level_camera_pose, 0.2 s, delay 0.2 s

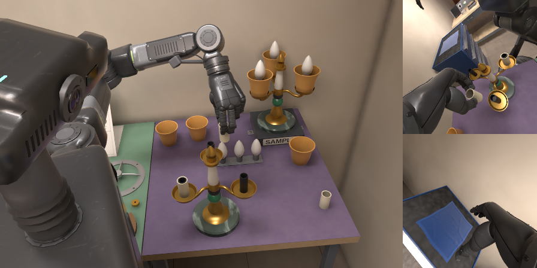R 308 301 -105, 0 100 0, 93 0 37, 96, tips 15 -12 123, 21 106 124, 4 106 125, -13 107 122, -28 104 102. L 16 535 698, 0 100 0, -32 0 95, 21, tips 15 -29 124, 24 -64 125, 7 -65 125, -10 -42 57, -22 -41 52. Base. Camera 811, -5 62 78, 100 8 0
R577575224500600500593500537096t500500500i500500500m500500500r500500500l500500500 L504634425500600500468500595021t500500500i500500500m500500500r500500500l500500500 B500500500

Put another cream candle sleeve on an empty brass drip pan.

L494635426500600500464500593006t500494499i500502500m500504499l501501500
